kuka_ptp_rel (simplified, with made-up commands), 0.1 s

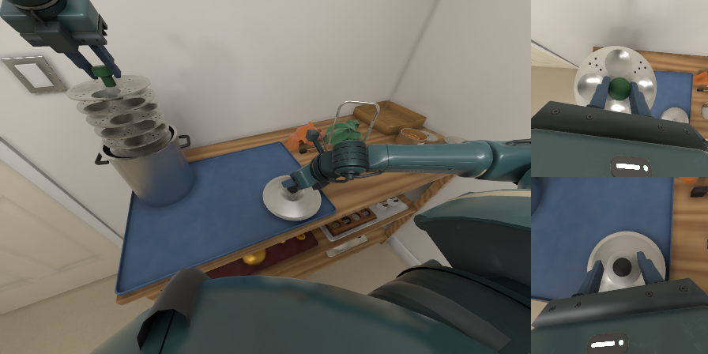R joints 73 79 -88 136 -133 56 54, 427 -251 94, 60 17 -78, 28 -96 0, 59. L joints 108 22 -77 63 -101 91 32, 638 136 371, 50 -7 -86, -15 -99 -1, 34. Torso joints 408. Base. Camera 106 -30 478, 66 -26 -70, -37 -93 0

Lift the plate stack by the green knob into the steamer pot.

L: PTP_REL {A1 -1.55, A2 0.99, A3 -0.46, A4 2.16, A5 -0.68, A6 -1.24, A7 1.14}
L: GRIP(0.2)
